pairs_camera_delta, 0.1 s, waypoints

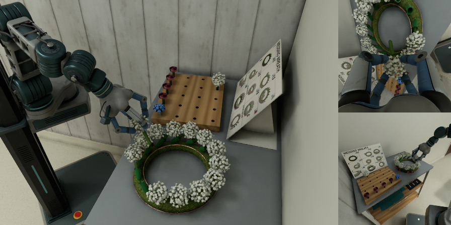R -101 29 893, 53 58 62, -58 -29 76, 50, tips 0 -33 156, 33 0 157, 0 35 157, -30 0 157. Base. Camera 796, -2 -76 -65

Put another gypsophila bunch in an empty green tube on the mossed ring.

position x=-35 y=+80 z=-23 rotation rx=+6.1 ry=-7.5 rz=-0.9 grip=-14 thumb thumb_x=+0 thumb_y=+13 thumb_z=-5 index index_x=-23 index_y=+0 index_z=-10 middle middle_x=+0 middle_y=-24 middle_z=-9 ring ring_x=+21 ring_y=+0 ring_z=-9 | base forward=+0 left=+0 turn_left=+0.0
